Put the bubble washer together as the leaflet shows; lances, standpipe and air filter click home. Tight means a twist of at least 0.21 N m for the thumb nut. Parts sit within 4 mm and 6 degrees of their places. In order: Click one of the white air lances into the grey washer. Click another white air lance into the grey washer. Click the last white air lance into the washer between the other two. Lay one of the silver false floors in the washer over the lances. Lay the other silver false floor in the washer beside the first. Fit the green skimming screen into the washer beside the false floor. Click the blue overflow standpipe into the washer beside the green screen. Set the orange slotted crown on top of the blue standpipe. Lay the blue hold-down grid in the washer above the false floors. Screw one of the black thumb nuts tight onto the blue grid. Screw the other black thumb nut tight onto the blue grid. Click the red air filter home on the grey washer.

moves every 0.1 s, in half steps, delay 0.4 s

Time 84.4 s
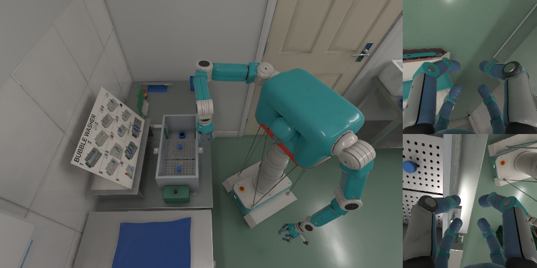C554 R502717405500600500581500442038t500474623i525500623m500525623r475500623e503670477 L628865317453588491487484402040t500527623i526500623m500474623r474500623e676751336

L498498500 B501500433
B501498430
L500498500 B501496427
B501494421
R502498502 B501493417
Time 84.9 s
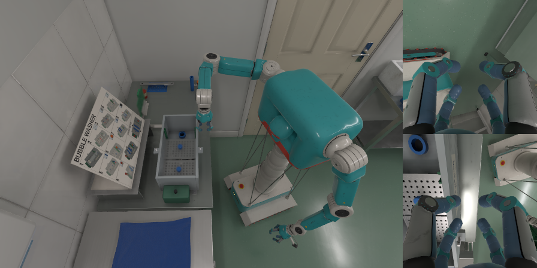C554 R502717425500600500570500429038t500474623i525500623m500525623r475500623e513670493 L611865316452588499471483406040t500527623i526500623m500474623r474500623e664751328

B501490419
B501488420
L500498502 B500486424
B500484429
B500482434
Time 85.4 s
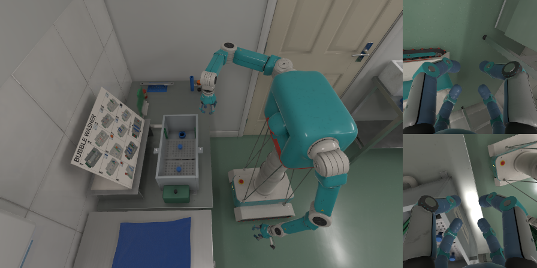C554 R509717456500600500548500412038t500474623i525500623m500525623r475500623e537670518 L584865321453588513446483417040t500527623i526500623m500474623r474500623e638751318

B500480440
R498498500 B500478446
B501477452
L502498498 B502475461
B503474469
